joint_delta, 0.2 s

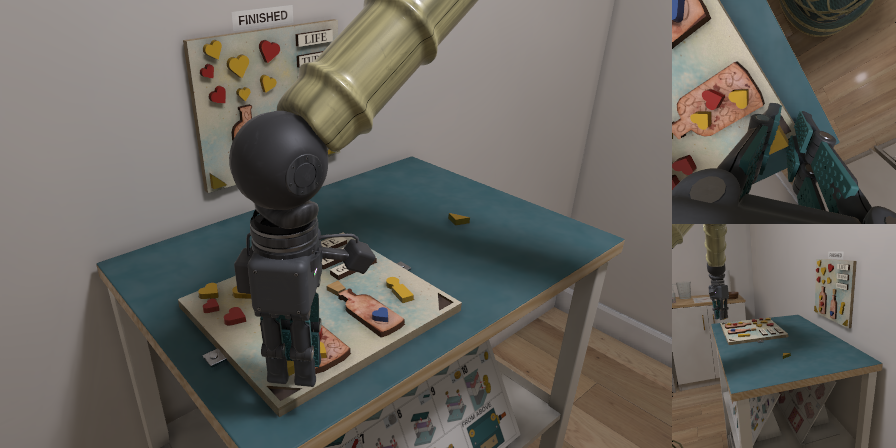R joints 137 -9 60 101 -41 -55 45, 520 292 62, 0 0 -100, -59 81 0, 19. Torso joints 461. Base. Camera 157 582 477, 63 -62 -47, -71 -70 -2

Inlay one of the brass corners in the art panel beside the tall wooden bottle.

R494492499499493505488494 B500500500
